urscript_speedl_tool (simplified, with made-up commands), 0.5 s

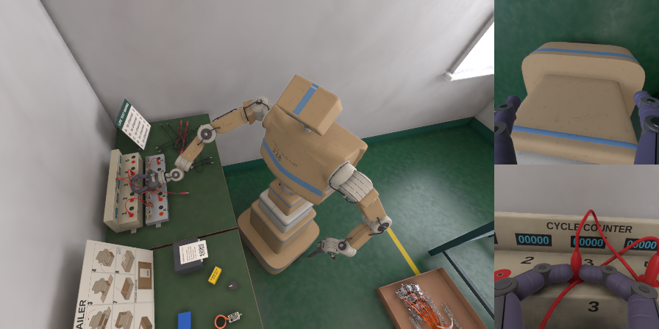R -568 1000 617, -96 7 -26, -26 -1 97, 5, tips 0 -12 129, 0 9 131. L 451 1388 435, -4 96 27, -74 15 -66, 126, tips 0 75 146, 0 -74 147. Base. Camera 1890, 2 80 61, 100 -2 0

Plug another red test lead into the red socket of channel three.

right: speedl(in_tool([0.001, 0.002, -0.001, 0.00, 0.00, 0.00]), a=5)
right: rq_move(208)
right: set_thumb([0.000, -0.048, 0.024])
right: set_index([0.000, 0.070, 0.035])
left: speedl(in_tool([0.000, 0.000, 0.000, 0.00, 0.00, 0.00]), a=5)
left: rq_move(0)
left: set_thumb([0.000, 0.000, 0.000])
left: set_index([0.000, 0.000, 0.000])
set_base([0.000, 0.000, 0.000])
